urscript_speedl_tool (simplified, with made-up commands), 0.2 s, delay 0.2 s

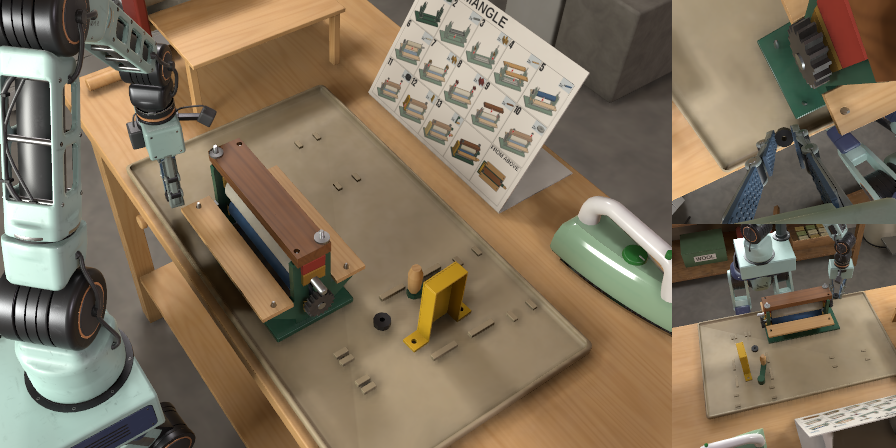R -291 1042 1000, 0 100 0, 37 0 -93, 27. Base. Camera 1112, 0 75 66, 100 0 0

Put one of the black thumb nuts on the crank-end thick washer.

speedl(in_tool([0.001, 0.006, -0.222, -0.01, 0.00, -0.68]), a=5)
rq_move(255)
set_base([0.000, 0.000, 0.00])
